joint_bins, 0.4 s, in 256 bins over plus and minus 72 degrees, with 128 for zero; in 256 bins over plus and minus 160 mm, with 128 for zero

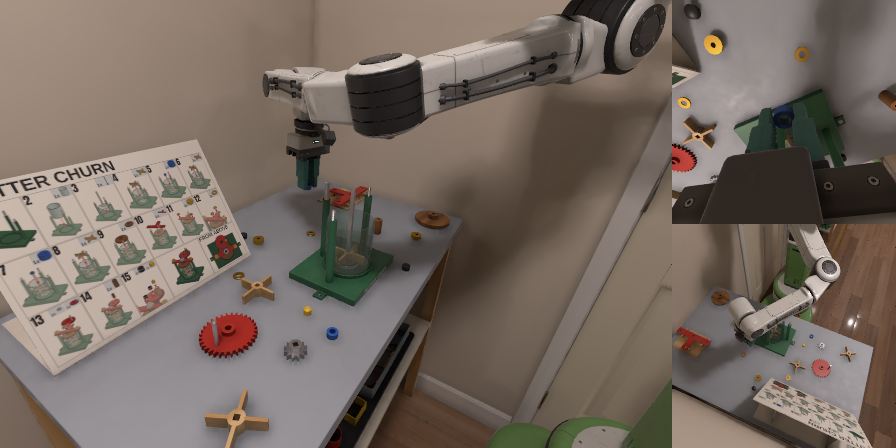R joints -56 74 91 87 -74 -88 -17, 828 82 171, 1 0 -100, -24 -97 0, 21. Torso joints 579. Base. Camera 359 724 472, 45 -76 -46, -84 -53 6

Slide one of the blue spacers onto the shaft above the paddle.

111 135 124 155 121 118 120 0 129 128 128 128
